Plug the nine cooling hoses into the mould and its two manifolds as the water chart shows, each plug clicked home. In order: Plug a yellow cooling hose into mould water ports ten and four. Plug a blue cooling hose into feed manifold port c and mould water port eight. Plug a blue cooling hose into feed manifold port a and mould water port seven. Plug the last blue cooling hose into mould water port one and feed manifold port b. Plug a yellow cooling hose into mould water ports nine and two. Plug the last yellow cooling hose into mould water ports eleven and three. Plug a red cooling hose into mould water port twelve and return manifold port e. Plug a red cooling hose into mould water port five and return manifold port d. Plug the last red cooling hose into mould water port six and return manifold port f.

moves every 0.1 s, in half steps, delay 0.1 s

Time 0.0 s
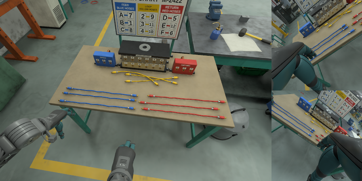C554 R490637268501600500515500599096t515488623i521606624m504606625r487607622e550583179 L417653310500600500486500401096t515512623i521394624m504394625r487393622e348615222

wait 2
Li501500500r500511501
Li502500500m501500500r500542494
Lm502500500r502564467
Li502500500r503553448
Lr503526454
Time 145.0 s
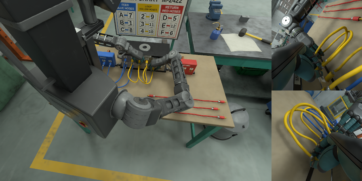C554 R538693443489595530401487504009t519535624i527558626m508560626r490543556e564654345 L507677445514595527404507526009t518464624i525441626m508440627r490457556e389618452

R512486534
hold
hold
R506492518504502499500 L499496524503498500500
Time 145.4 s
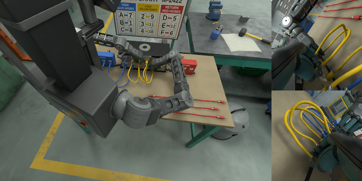C554 R538693443489595530401487504009t520535624i527558627m508560626r490543556e564654346 L507677446515595528404507526009t518464624i525441626m508439627r490457556e388618452

R502498506502500499500t501534483i493480491m497480490 L498500507t502465482i495522491m497522488
R501498504t500513496i498493498m499493497 L498500504501498502500t501487496i498508498m499508497
R501498504t500499500i501501500m500501500 L498500504t500501500i499498500m500499500
Rt501497500i502503500m498503500 L498502504500500500500t499502500i497496500m499497500
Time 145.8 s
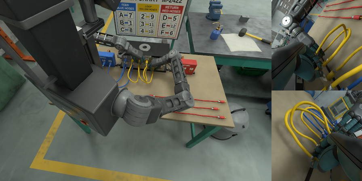C554 R538693443489595530401488503010t519534624i526559627m509560627r490543556e565655344 L507677446514595528404507525010t519465624i527441627m508439628r490457556e388619452

Rt500496499i500505499m499505499 Lt500504499i500495499m500495499
Rt498490500i500513499m499510499r500497503 Lt499511500i500490499m499490498r500502504
Rt496491500i497511498m499507499r500498504 Lt498510500i499491498m498492497r500503506
Rt496495500i497506499m499504499r500498509 Lt498506501i498494499m499497499r500502507
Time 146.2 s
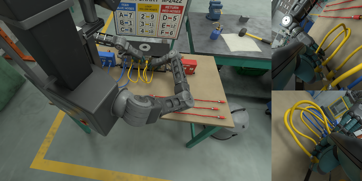C554 R538693443489595530401488504025t519527624i527568626m507568626r490542557e565655344 L507677447515595528404507526025t518472624i526433626m508431626r490458558e388619452

Rt497500500i497499500m499499500r501499508 Li498500500m499502500r500501506
L500498500t499499500i499502500r500500504
R502496499498502501500i500498500m500499500r500500508 L500494497500498500500i500503500r500500503
R512476486498504501500 L498472481500492500500
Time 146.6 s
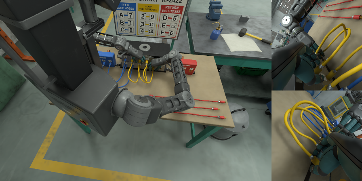C554 R539693443489595531401487504029t515525624i524569626m506569626r490540565e565655343 L507677446515595528404507525030t516475625i524430625m506431626r490459565e388619452

R529456469496510501500i500499500e530480464 L498452466497484500500e504478502
R567460460494526502500r500500499 L509460460495468497500e520484502
R599476460492540503500r500500496 L520484461493452498500
R614488464492546503500r500500495 L524498463492444496500
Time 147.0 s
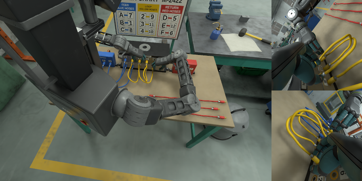C554 R548686437492595529402487518028t515525624i524568625m507568625r490540570e570652337 L507670440511595528401509508028t516475624i524432625m506431626r490459566e389616452

R618492468492548503500e523476441 L525498467492444496500
R619496470491548505500e520474448 L523500471492444496500
R619496470490548503500 L525500470492444496500
R619498467491548502500 L524502469492442496500
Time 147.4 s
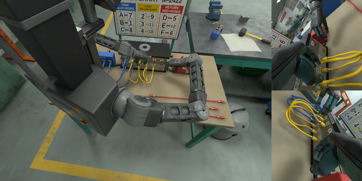C554 R573684430499597525415486551028t515525624i524568625m507568625r490540566e575648324 L512670433502597525406511467028t516475624i524432625m506431626r490459566e402619452

R616496467491548502500 L524498469493442495500
R618496468492548503500 L524502469493444498500
R615494471492546503500 L522502470493446498500
R600494475493540501500 L520500474495452497500
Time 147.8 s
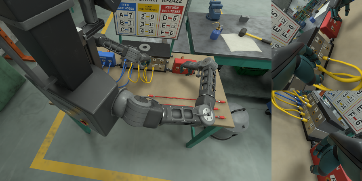C554 R599683422504598518438488578028t515525624i524568625m507568625r490540566e578645317 L517670427496598519428510431028t516475624i524432625m506431626r490459566e419622448

R578496479494532499500 L515500480496462498500e554502475
R543500489497518500500 L507500489497478500500e532496485
R513500497e503490498 Le511500494
hold
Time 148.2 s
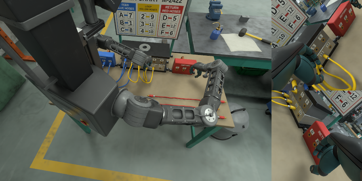C554 R612682419506599514454490588028t515525624i524568625m507568625r490540566e579642316 L520670423493599515446509416028t516475624i524432625m506431626r490459566e431624443

L500500500
hold
hold
R502500499
R500500497
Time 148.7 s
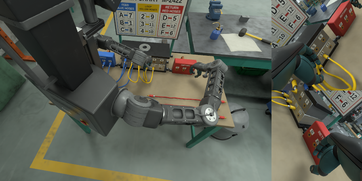C554 R612682419507599514454491588028t515525624i524568625m507568625r490540566e579641315 L519670423493599515446509416028t516475624i524432625m506431626r490459566e431624443

hold
hold
hold
L500500500 B499499499
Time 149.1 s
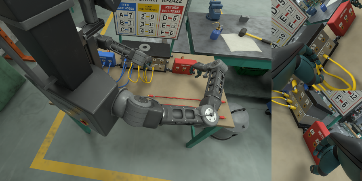C554 R612682418507599514454491588028t515525624i524568625m507568625r490540566e579641315 L519670423493599515446509416028t516475624i524432625m506431626r490459566e431624443

B491496489
B478492473
B467487459
B466485457
